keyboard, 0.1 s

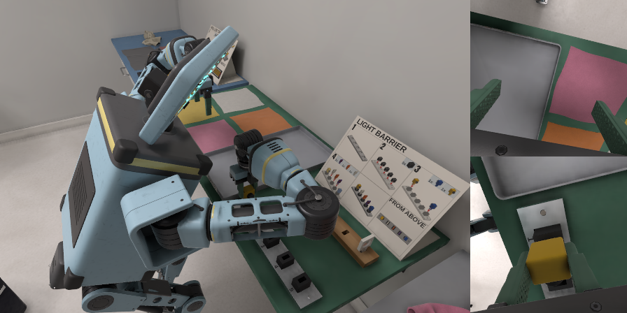R 39 729 724, 0 100 -1, 89 0 45, 39. L -127 546 1008, 1 100 0, -45 0 90, 110. Base. Camera 830, 0 62 78, 100 0 0

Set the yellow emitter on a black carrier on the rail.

R> f2 x6
